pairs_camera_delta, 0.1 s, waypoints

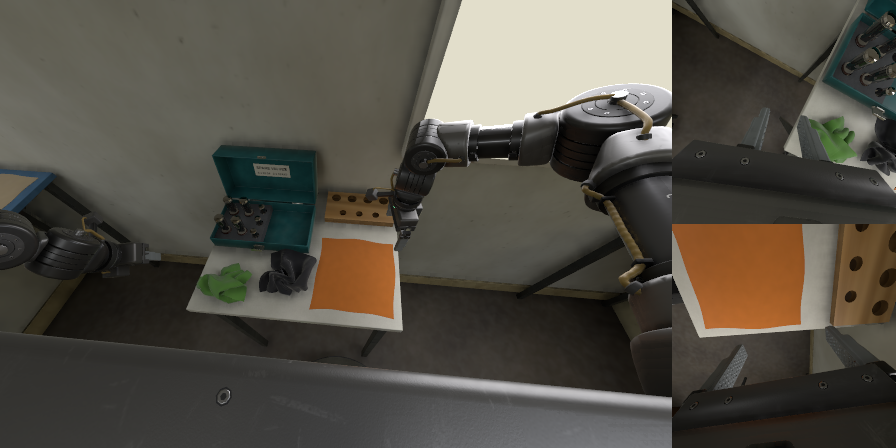R 168 15 703, -2 57 82, -6 -82 57, 110. L -498 90 641, -7 18 98, 99 -14 9, 40. Base. Head 5 55. Camera 741, 0 -57 -82

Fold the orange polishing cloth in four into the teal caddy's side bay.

R: position x=+8 y=+11 z=+6 rotation rx=-0.5 ry=+4.6 rz=+4.7 | L: position x=+0 y=+0 z=+0 rotation rx=+0.0 ry=+0.1 rz=+0.2 | base forward=+0 left=+0 turn_left=-0.1 | head pan=+0.9 tilt=+0.0
